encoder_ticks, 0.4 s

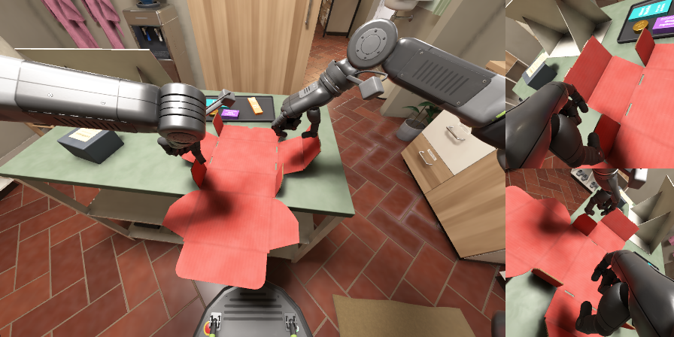R joints 109 41 -84 92 117 -73 -33, 508 -106 143, -3 -3 -100, 10 99 -4, 21, tips 16 22 107, 17 72 108, 6 43 74, -10 40 66, -22 40 59. L joints 132 33 -116 119 77 -91 129, 488 166 96, 5 -4 -100, -70 -72 -1, 21, tips 17 -22 106, 17 -72 108, 6 -44 74, -10 -40 66, -21 -39 59. Torso joints 169. Base. Head 0 41. Camera 168 0 442, 62 0 -78, 1 -100 0
3293,2519,1090,3096,3383,1223,1671,21,16,22,107,17,72,108,6,43,74,-10,40,66,-22,40,59,3548,2425,729,3407,2925,1008,3519,21,17,-22,106,17,-72,108,6,-44,74,-10,-40,66,-21,-39,59,169,0,0,2048,2051,2515

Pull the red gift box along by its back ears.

3232,2562,1040,3263,3316,1364,1769,17,16,24,106,17,69,107,6,44,74,-10,40,65,-21,39,59,3507,2370,725,3356,2981,945,3686,17,17,-24,106,17,-69,107,6,-44,74,-10,-40,66,-21,-39,59,170,0,0,2048,2050,2515
